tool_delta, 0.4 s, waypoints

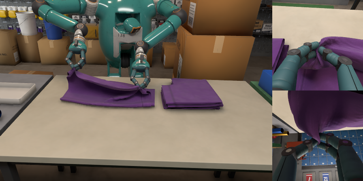R -293 377 978, -1 60 -80, 100 -1 -2, 0, tips 0 -7 142, 12 6 144, -12 5 144. L 31 440 914, -2 57 -82, -100 0 3, 0, tips 0 9 146, 12 -4 148, -12 -9 145. Base. Camera 533, 1 46 89, 100 -3 0

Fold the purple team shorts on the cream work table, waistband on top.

R523499494500502500500t500524485i500481491m500483491 L490499497500500500500t500484492i500516492m500506497 B500500500
